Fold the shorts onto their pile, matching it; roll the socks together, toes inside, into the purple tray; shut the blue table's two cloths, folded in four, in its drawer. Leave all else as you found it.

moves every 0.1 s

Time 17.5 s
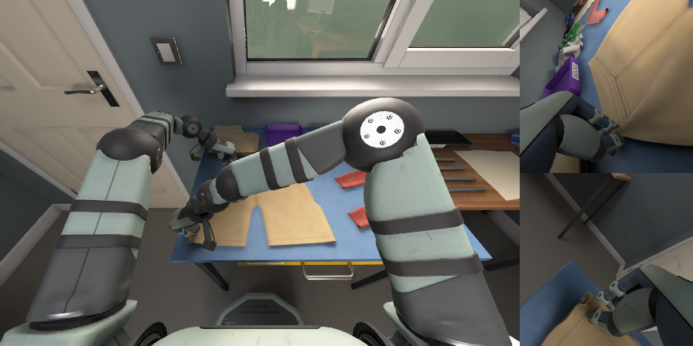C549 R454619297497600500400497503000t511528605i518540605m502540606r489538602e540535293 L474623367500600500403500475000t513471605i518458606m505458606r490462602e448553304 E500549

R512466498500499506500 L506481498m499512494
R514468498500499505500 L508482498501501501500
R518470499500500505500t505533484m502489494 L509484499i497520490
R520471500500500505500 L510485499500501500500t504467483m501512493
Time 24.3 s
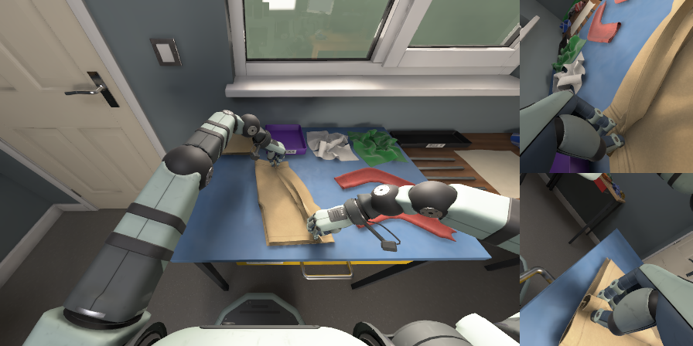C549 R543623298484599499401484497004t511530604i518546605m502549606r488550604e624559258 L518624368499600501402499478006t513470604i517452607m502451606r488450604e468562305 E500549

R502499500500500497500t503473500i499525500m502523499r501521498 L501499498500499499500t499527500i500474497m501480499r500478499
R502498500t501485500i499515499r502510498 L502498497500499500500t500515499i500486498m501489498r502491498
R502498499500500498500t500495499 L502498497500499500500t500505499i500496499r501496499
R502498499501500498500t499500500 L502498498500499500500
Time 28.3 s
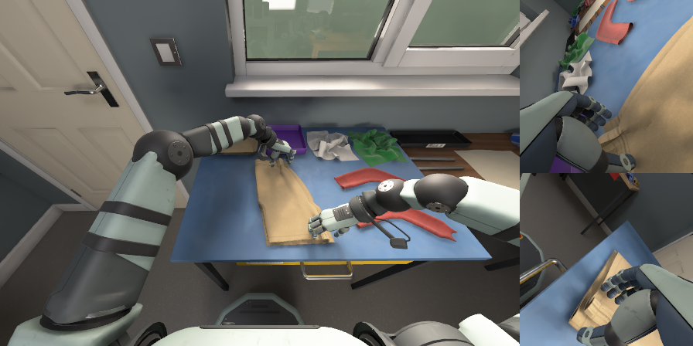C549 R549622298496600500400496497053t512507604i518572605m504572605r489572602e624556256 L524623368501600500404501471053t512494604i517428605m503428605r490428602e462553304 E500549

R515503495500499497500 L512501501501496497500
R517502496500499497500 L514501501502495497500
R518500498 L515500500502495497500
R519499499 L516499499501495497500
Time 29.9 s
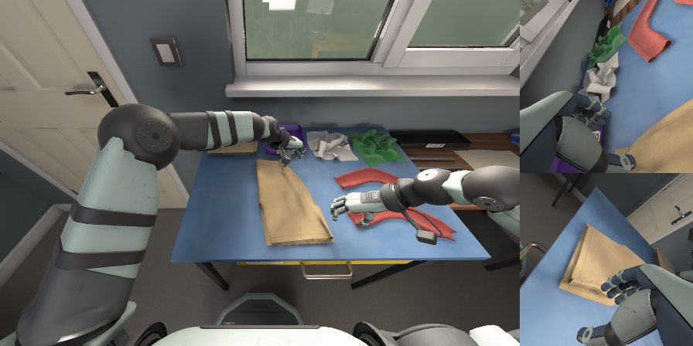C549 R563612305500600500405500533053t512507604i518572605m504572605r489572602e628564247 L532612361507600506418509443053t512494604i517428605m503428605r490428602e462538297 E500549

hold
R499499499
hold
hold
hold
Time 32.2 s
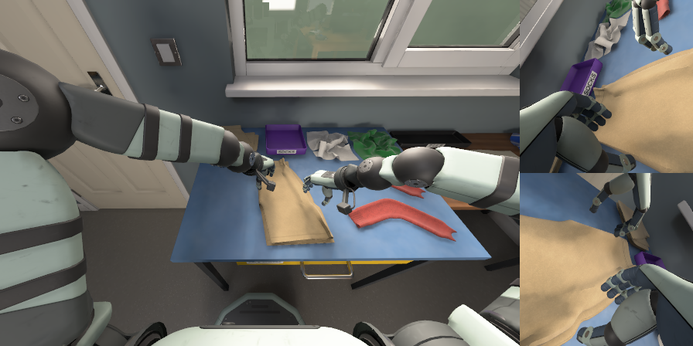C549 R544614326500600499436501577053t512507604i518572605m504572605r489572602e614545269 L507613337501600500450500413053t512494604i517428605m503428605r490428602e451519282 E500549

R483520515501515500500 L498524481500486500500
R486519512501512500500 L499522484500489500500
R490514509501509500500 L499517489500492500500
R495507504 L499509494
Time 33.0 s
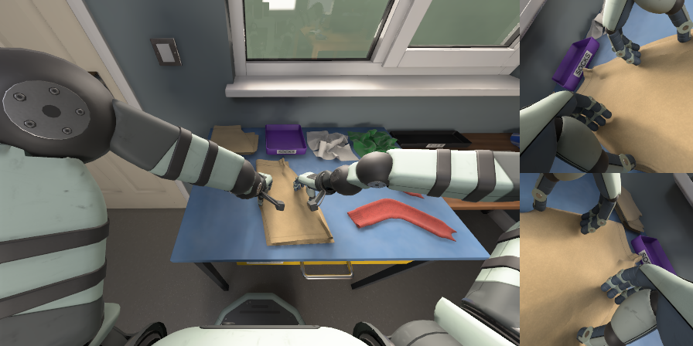C549 R538623332500600500453500588053t512507604i518572605m504572605r489572602e604543280 L507623331501600500466500406053t512494604i517428605m503428605r490427602e459521283 E500549

R499501499 L499501499
R499502499 L499502499
R499503499 L499503499
R499503500 L500504499
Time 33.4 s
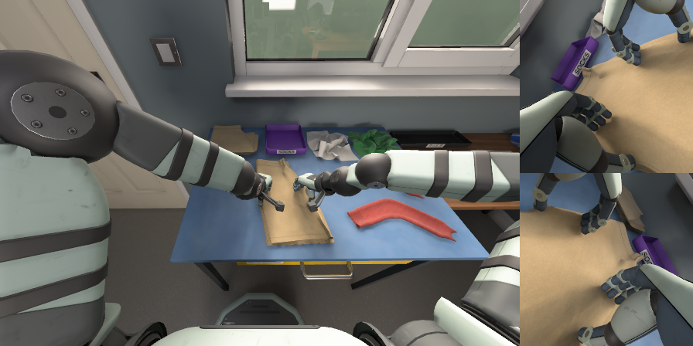C549 R538624332500600500453500588053t512507604i518572605m504572605r489572602e604543281 L507624331500600500466500406053t512494604i517428605m503428605r490427602e459521283 E500549

R499504499 L500504499
R499504499 L499503499
R500504499 L499503499
L499503499
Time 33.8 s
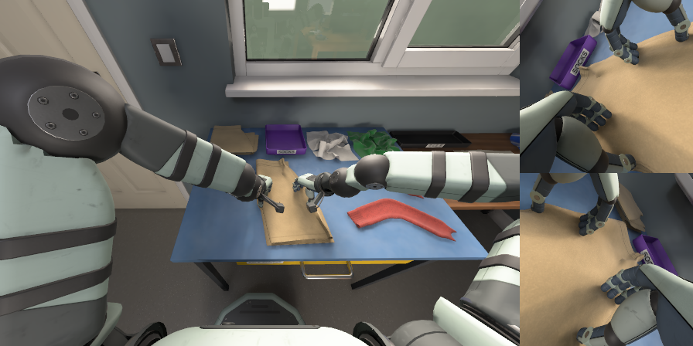C549 R538625333500600501453499588053t512506604i518571605m504571605r489572602e604544281 L507625331500600500466500406053t512494604i517428605m503428605r490427602e460522285 E500549

Rt501501500 L499503500
R500503499499500499500 L499504500
hold
R499504499m499501501 L499503499
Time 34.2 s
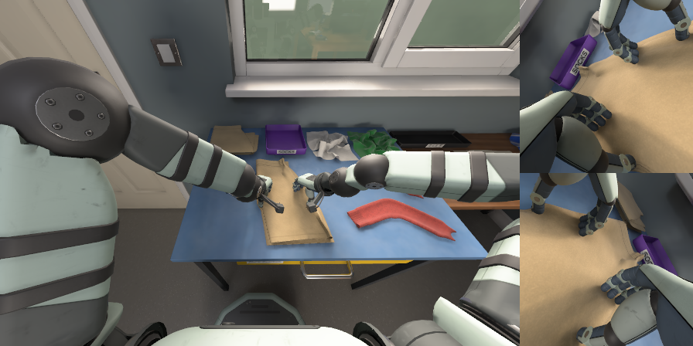C549 R538625333500600501453499588052t513506604i518571605m503571605r489572602e604544282 L507626331501600501466501406053t512494604i517429605m503429605r490428602e460523285 E500549

Rt500502500 Lt500499501m501499501
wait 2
Lt501498500
hold
Lm500498501
Rt501503500i500499500m500499500r500498500 Li500502500m500501500r500501500
Rt500506500i500495500m500495500r500495500 Lt500496500i500505500m500505500r500505500
Lt500495500i500505500
R501503498t500505500i500495500m500495500r500495500 Li500505500m500505500r500505500
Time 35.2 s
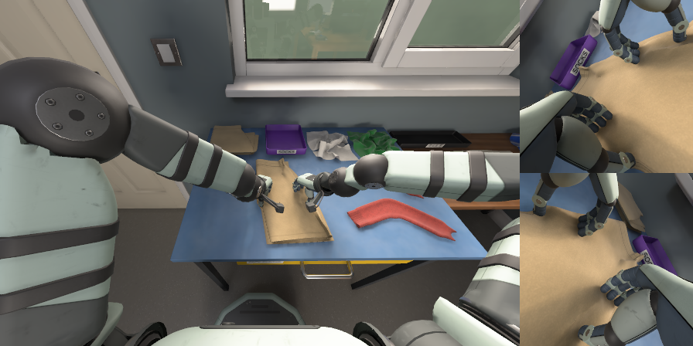C549 R538625333500600501453499588047t512509604i517569605m503569605r489568602e604544282 L507626331501600501466501406047t513491605i518431605m503432605r490431602e460523285 E500549

Rt500505500i500495500m500495500r500495500 Lt500495500i500505500m500505500r500505500
R501504498i500495500m500495500r500495500 Li500505500r500505500
Rt500505500i500495500m500495500r500495500 Lt500496500i500505500m500504500r500505500
Ri500495500m500495500r500495500 Lt500496500i500505500m500504500r500505500
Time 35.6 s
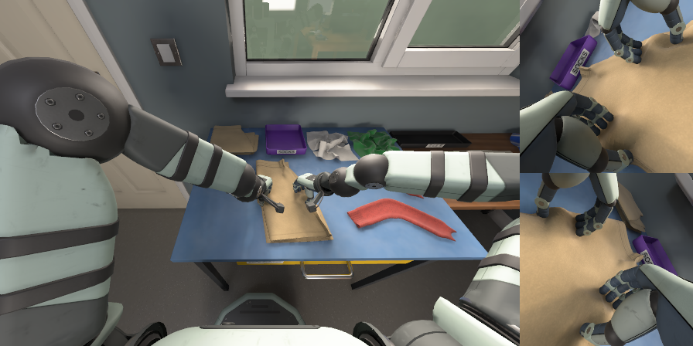C549 R538625333500600501453499588040t512512604i518566605m503564605r489562602e604544282 L507626331501600501466501406040t513488605i518435605m504435605r490437602e460523285 E500549

Rt500505500i500495500m500495500r500495500 Lt500495500i500505500m500504500r500506500
Ri500495500m500495500r500495500 L498504498i500505500m500504501r500506500
Rt500505500i500494500m500495500r500495500 Lt500495500i500505500m500504501r500506500
Rt501505500i500494500m500495500r500495500 L498504498t500495500i499506500m500505500r500506500
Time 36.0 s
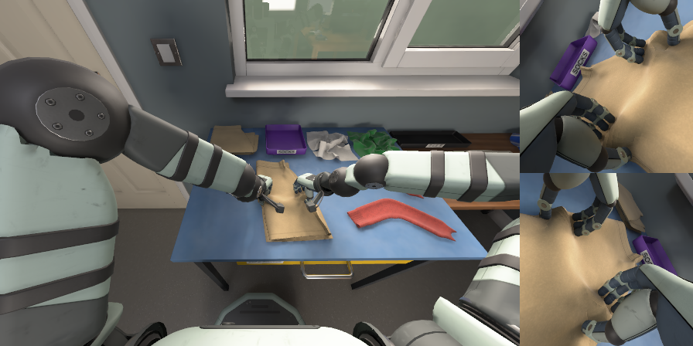C549 R538625333500600501453499588033t512515605i518562606m503560605r489556602e604544282 L507626331501600501466501406034t513485605i518438606m504439605r490443603e460523285 E500549

Rt501505500i500493500m500495500r500495500 Lt500495500i499506500m500505500r500506500
Rt500505500i499493500m500495500r500495500 L498503498t500494500i499507500m500505500r500506499
Rt500506500i499492499m500495500r500495500 Lt500494500i500507500m500505500r500506499
Rt500506500i499491499m500494500r500495500 L497504498t500494500i500508500m500505500r500506500
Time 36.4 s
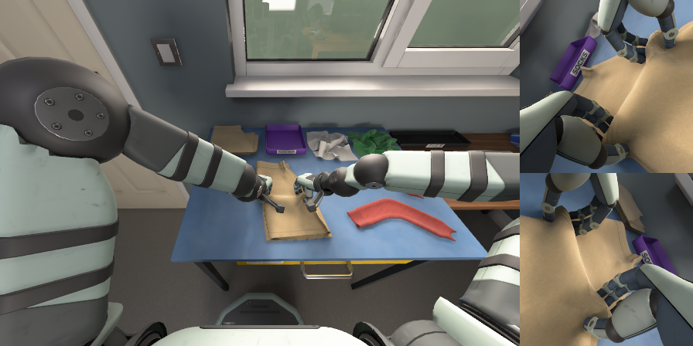C549 R538624333500600501453499588024t512520605i518558606m503556606r489550602e604544282 L507626331501600501465501406024t513480605i518442606m504444605r490450602e460523285 E500549

Rt500506500i500491499m500494500r500495500 Lt500494500i500509499m500505500r500505500
Rt500506500m500494500r500495500 Lt500493500m500506500r500505500
R502504498t500507499i500492499m500494499r500495500 Lt500493500i499504499m500506500r500506500
Rt500508499i499492499m500494499r500494500 L497504498t500492499m500506500r500506500
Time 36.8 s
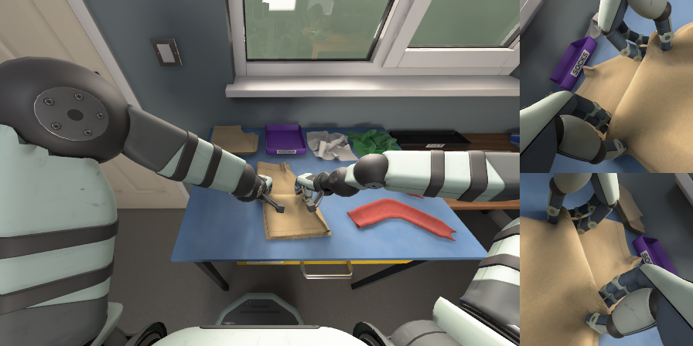C549 R538624333500600501453499588014t513524605i518551606m503550606r489544602e604544282 L507625331501600501465501406015t513476606i518447606m504449606r489456603e460523285 E500549

Rt500508499i499493499m500494499r500494500 Lt500496499m500507499r500506499
Ri499497499m500494500 Lt500491497i499507498m500503498r500499499
Rt500502500m500494500 L497504498t501479493i499513496m500506497
Rt500509498i500493498m500497499r501500499 Lt503470487i499518493m500508496
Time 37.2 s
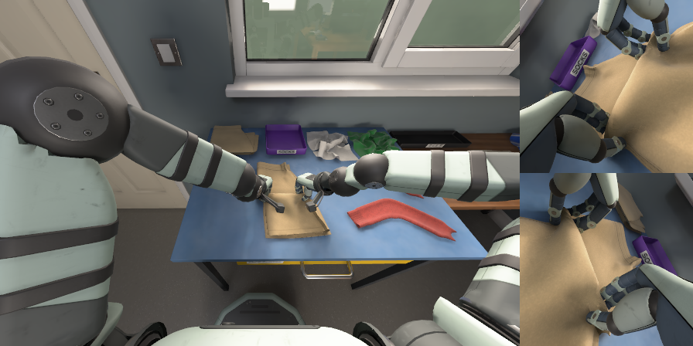C549 R538624333500600501453499588009t513526605i518549606m503547607r489539603e604544282 L507626331501600501465501406008t514471604i517450606m504451605r489458602e460523285 E500549

Rt502521493i499487496m500494497 Lt503469485i499519492m500509496
Rt503531486i499481492m501491495
Rt504533483i498479490m501490494
R502504498m501490495r500498499 L497504499499499501500m501509496r500501500
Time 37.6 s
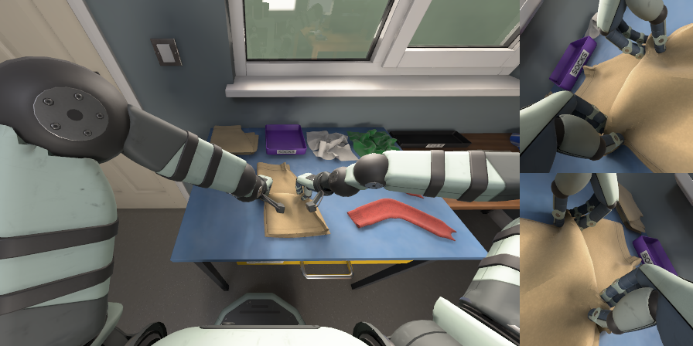C549 R538624333500600501453499588004t513530605i516547606m504546605r490542603e604544282 L508626331501600501465501406004t514468604i514450605m503452605r489456602e460523285 E500549

hold
Rt503531484
hold
Lm500509496
R501505498
R501504498 Lt503471485
hold
Lr500501500
Li503519492
hold
L496503499
R501505498 Lr501501499
L496504499
R501504498
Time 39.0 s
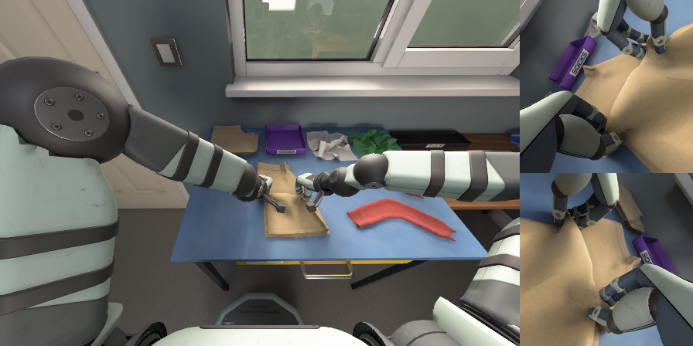C549 R538624333500600501453499588004t514530605i518547606m504546606r489541603e604544282 L508626331501600500466501406003t514468604i514451605m503453605r490457602e460523285 E500549

hold
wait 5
R501499498 L496499499
R501494498 L496493499
R501486499 L497484500
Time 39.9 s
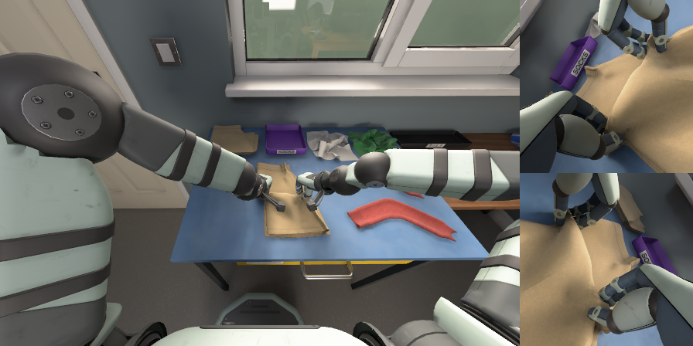C549 R538623332500600500453500588003t514530605i518547606m504546606r489541603e603543281 L507624330501600500466500406003t514467604i514450605m503453605r490457602e460522284 E500549

R500478499 L498477500
R500474499 L498474500
R500474499 L498474500500500501500
R500474500 L498474500
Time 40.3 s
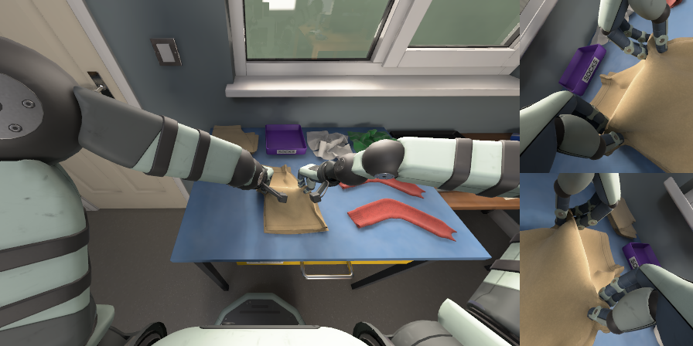C549 R538613333500600500453500588003t514530605i518547606m504546606r489541603e604538277 L507614331500600500466500406003t514467604i514450605m503453605r490457602e457517279 E500549

R499475500 L498474500
R499479499 L498479500
R499485499 L498484500
R500492500499500500500 L498491500
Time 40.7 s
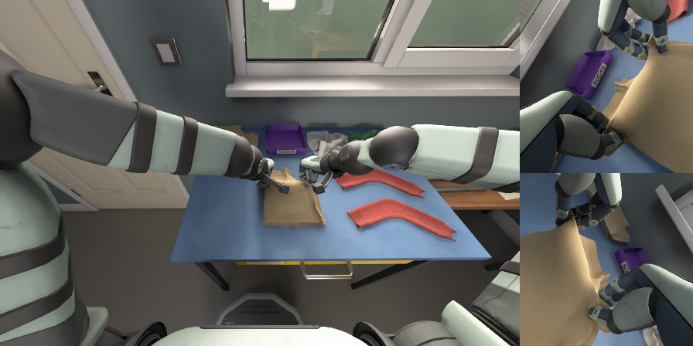C549 R538606333500600500453500588003t514530605i518547606m504546606r489541603e603534274 L507607331500600500466500406003t514467604i514450605m503453605r490457602e455514274 E500549

hold
R500499499
hold
hold
R500491499503501499500 L499491499502500500500
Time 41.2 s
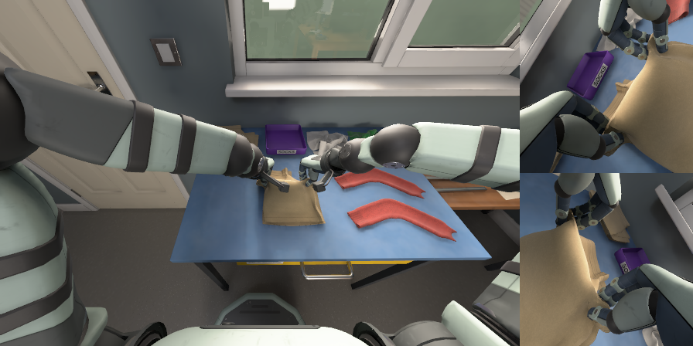C549 R538605333500600499453501588003t514530605i518547606m504546606r489541603e603534274 L507606331500600499466499406003t514467604i514450605m503453605r490457602e454514274 E500549

R500482499505501500500 L499482499505501500500
R499472498508502500500 L499472499508501500500
R498467498510502500500e502493488 L499467499510502500500
R497467500512502500500 L499467501512502500500m501509496e491492486
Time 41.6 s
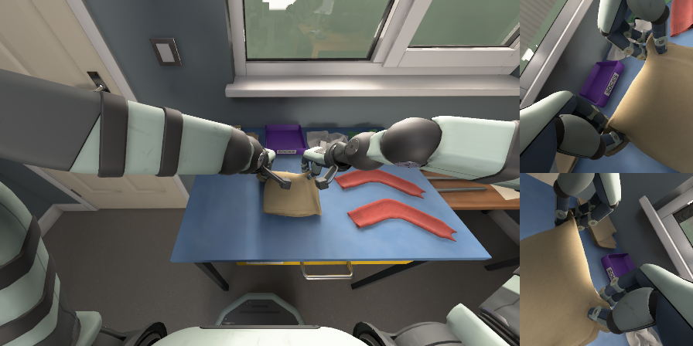C549 R537595333500600510455492589003t514530604i518547606m504546606r489541603e604531269 L507596332500600510464509407003t514467604i514450605m503453605r490457602e453510267 E500549

R497471502513502500500 L497471502512502501500e488496493
R493476504514502500500 L493476505514501501500r500502500e485499497
R487478506515501500500 L488478507515501500500e482501500
R480480508516501500500 L481481510516501500500e475503504
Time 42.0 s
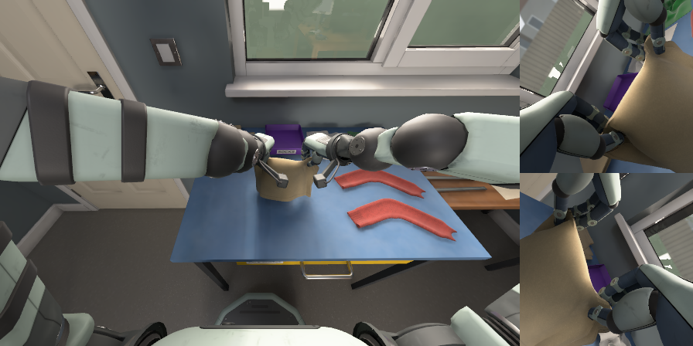C549 R535584336500596529457474586003t514531604i518547606m504546606r489541603e602528266 L505585335499596529462526411003t514467604i513450605m503453605r490457603e446509265 E500549

R474482511516501500500 L475482512516501500500e468507509
R469485514516501500500 L468486515516501500500e464511511
R467488516516501500500 L465488516516501500500e464511507
R471492514513501500500 L469493514513500501500e471510504
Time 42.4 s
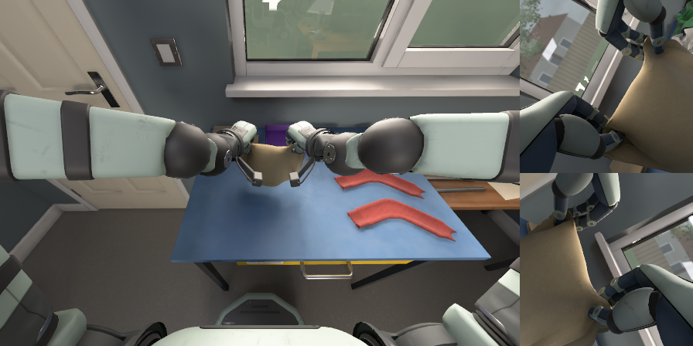C549 R523578342500587550458455579003t514531604i518547606m504546606r489541603e591522271 L493579342500587550460546420003t515466604i513450605m503453605r490457603e432512268 E500549

R478495510510501501500r500497499 L477495510509500501500e479509502
R489497504 L488497505505500500500e488505502
R497499500502500500500 Le496502501
Rr501498499
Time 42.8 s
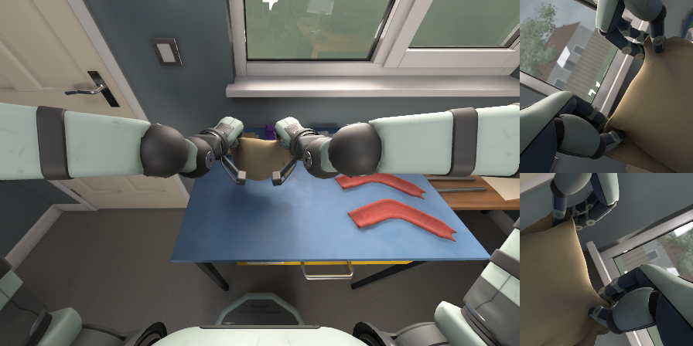C549 R517577345500582557459448575003t514531604i519548606m504547606r488541603e584520275 L487577345500582557460552425002t515466604i513450605m503453605r490457603e427515268 E500549

hold
R500499499
hold
hold
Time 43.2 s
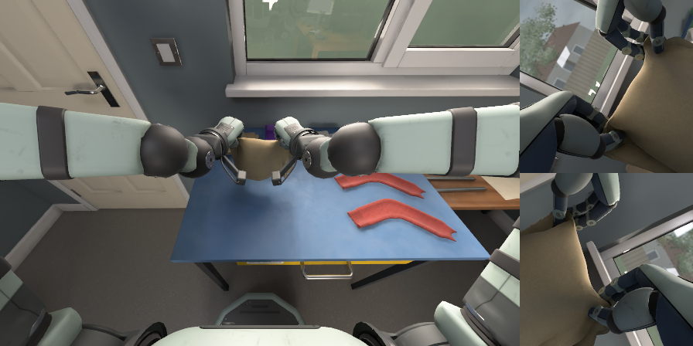C549 R517577345500582557459448575003t514531604i519548606m504547606r489541603e584520275 L487577345500582557460552425002t515466604i513450605m503453605r490457603e427514268 E500549

hold
hold
hold
hold
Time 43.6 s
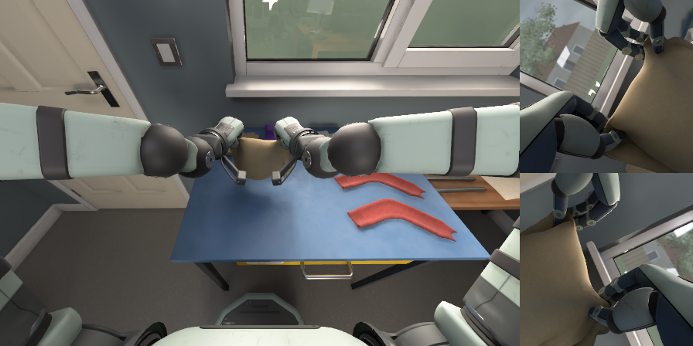C549 R517577345500582557459448575003t514531604i519548606m504547606r489541603e584520275 L487577345500582557460552425002t515466604i513450605m503453605r490457603e427514268 E500549

hold
hold
hold
hold
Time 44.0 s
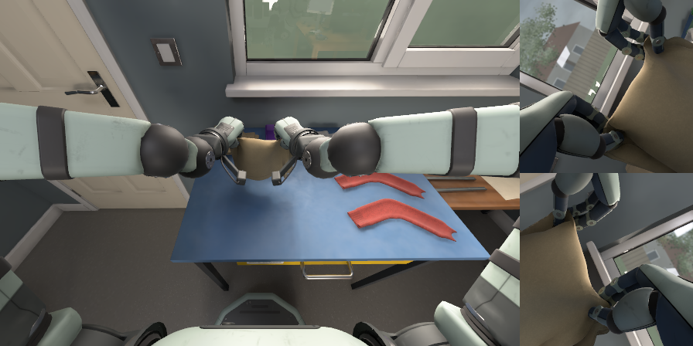C549 R517577345500582557459448575003t514531604i519548606m504547606r489541603e584520275 L487577345500582557460552425002t515466604i513450605m503453605r490457603e427514268 E500549

hold
hold
hold
hold
